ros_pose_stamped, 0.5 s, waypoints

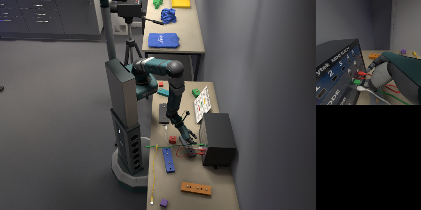R 164 -497 144, 61 -46 -65, -62 -79 -2, 15, tips 15 26 124, 15 68 125, 7 43 73. Base. Camera -560 -1088 1423, 39 56 -73, 83 -56 2
pose: {position: {x: 0.1643, y: -0.4969, z: 0.1441}, orientation: {x: 0.857, y: -0.301, z: 0.398, w: 0.126}}
gripper: {position: 0.0146}
thumb: {thumb_x: 0.0151, thumb_y: 0.0258, thumb_z: 0.1240}
index: {index_x: 0.0152, index_y: 0.0677, index_z: 0.1251}
middle: {middle_x: 0.0066, middle_y: 0.0431, middle_z: 0.0733}
base: {forward: 0.0000, left: 0.0000, turn_left: 0.000}

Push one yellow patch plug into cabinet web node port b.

pose: {position: {x: 0.1464, y: -0.4845, z: 0.1810}, orientation: {x: 0.882, y: -0.295, z: 0.349, w: 0.114}}
thumb: {thumb_x: 0.0152, thumb_y: 0.0251, thumb_z: 0.1243}
index: {index_x: 0.0144, index_y: 0.0678, index_z: 0.1255}
middle: {middle_x: 0.0066, middle_y: 0.0432, middle_z: 0.0743}
base: {forward: 0.0002, left: 0.0000, turn_left: 0.000}
